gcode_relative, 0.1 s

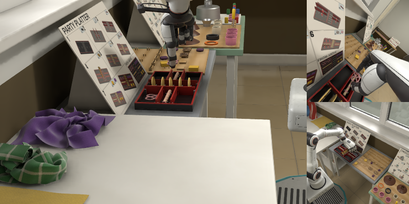R 570 44 817, 1 -7 -100, 32 -95 7, 24, tips 21 35 177, 21 97 178, 9 63 94, -14 59 84, -31 58 76. Base. Camera 168 1582 1266, 27 -89 -35, -96 -28 -4

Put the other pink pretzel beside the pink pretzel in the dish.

G91 G1 X2.0 Y22.4 Z-0.3 A-0.4 B-0.2 C-0.1 S9.7
